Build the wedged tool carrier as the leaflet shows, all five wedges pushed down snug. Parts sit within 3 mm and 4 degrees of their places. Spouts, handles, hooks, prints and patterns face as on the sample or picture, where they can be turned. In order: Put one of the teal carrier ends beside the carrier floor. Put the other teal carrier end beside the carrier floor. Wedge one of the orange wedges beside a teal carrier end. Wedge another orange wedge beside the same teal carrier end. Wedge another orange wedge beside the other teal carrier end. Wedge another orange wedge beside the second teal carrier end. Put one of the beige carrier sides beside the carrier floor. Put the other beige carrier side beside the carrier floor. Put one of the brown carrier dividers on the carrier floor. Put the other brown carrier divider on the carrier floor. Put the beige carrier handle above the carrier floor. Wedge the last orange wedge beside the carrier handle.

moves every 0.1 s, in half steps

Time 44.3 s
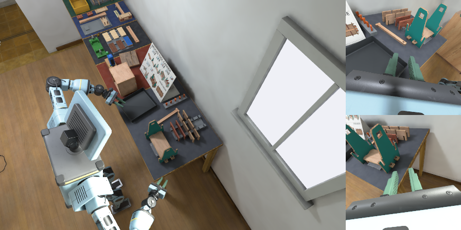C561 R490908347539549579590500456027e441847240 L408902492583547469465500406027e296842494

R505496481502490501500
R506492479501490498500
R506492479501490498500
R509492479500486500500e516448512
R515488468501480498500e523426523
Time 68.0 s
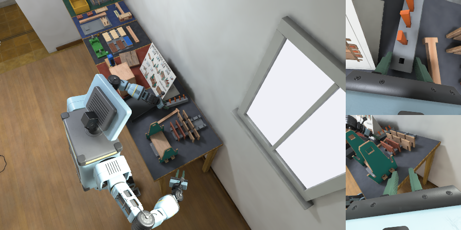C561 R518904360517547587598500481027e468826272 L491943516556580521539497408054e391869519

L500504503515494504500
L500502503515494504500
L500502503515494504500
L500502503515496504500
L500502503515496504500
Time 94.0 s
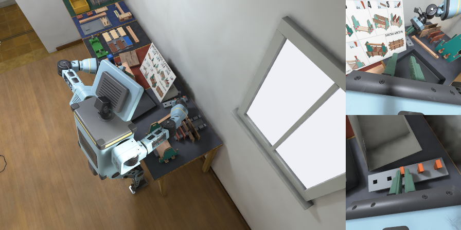C561 R508939525478573565594500533008e498867423 L423891548587547484481500402030e309838528

hold
hold
hold
R499478501
R498458504
R500444506
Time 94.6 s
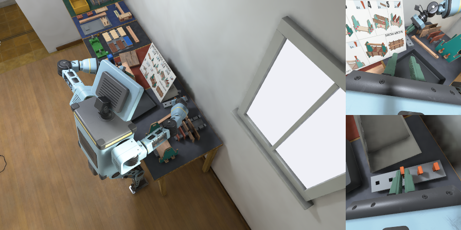C561 R509934525478573565594499533008e500863422 L423891548587547483481500402030e309838528

R497442505
R498448504
R497462503
R497482503
hold
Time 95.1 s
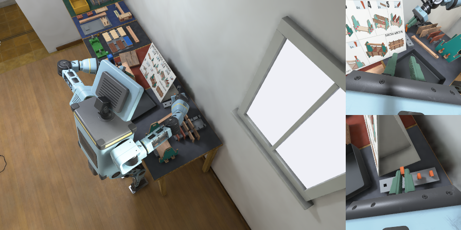C561 R508922526478573564594499533008e503854421 L423891548587547484481500402030e309838528

R500500500
hold
hold
hold
B497498500
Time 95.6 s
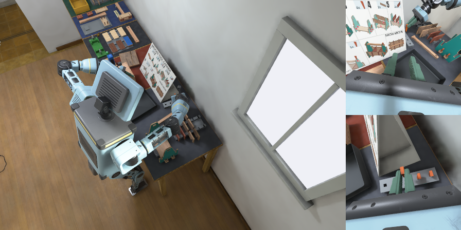C561 R508922526478573564594499533008e503854421 L423891548587547483481500402030e309838528

B491492500
B482484499
B474477499
B468472499
B466470500
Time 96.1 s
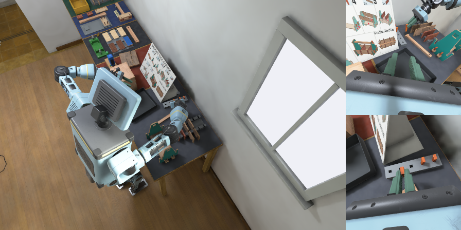C561 R506922509478573565595499533008e501854407 L420891531587547483481500402030e307838514

B468471499
B473475499
B480482499
B488490500
hold
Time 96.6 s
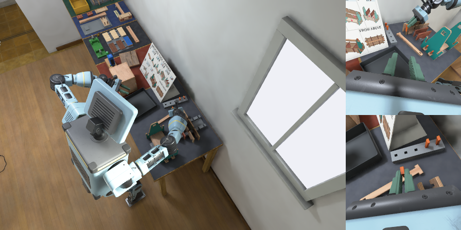C561 R503922493478573565595499532008e498854389 L418890515587547483481500402030e304838497

hold
hold
hold
hold
hold
